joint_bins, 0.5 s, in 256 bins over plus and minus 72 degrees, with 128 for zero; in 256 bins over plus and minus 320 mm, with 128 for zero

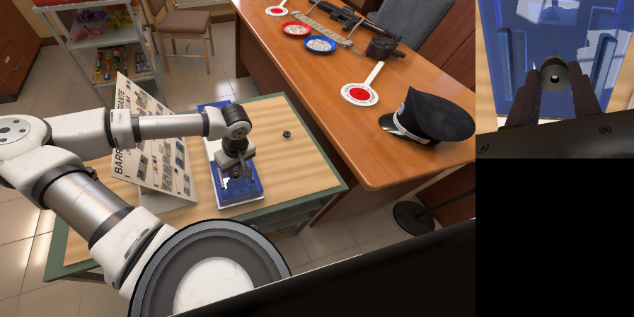R joints -49 99 101 136 91 76 77, 558 -97 108, 0 0 -100, -30 95 0, 29. Torso joints 608. Base. Camera 239 -19 668, 54 -15 -83, -26 -97 0

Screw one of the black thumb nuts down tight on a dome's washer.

128 128 128 128 128 128 233 0 128 128 128 128
